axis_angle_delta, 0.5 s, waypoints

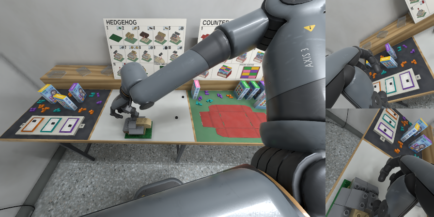R 436 64 93, -3 -16 -99, 43 89 -16, 23, tips 17 19 107, 26 74 109, 6 44 73, -13 40 66. L 398 386 304, 1 -1 -100, -100 -2 -1, 22, tips 18 -20 107, 26 -73 109, 6 -44 75, -13 -40 67. Head -14 51. Camera 124 -19 494, 61 -15 -77, -24 -97 0

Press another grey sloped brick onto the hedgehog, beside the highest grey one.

right position: 0.0 0.2 -1.7; rotation: 0.97 -0.03 0.23 1.3; gripper: 2.3; thumb: 0.0 0.0 0.0; index: -0.1 0.0 0.0; middle: 0.0 0.0 0.1; ring: 0.0 0.0 0.1
left position: 0.0 0.1 0.0; gripper: 2.2; thumb: 0.0 0.0 0.0; index: 0.0 0.1 0.0; middle: 0.0 0.0 0.0; ring: 0.0 0.0 0.0
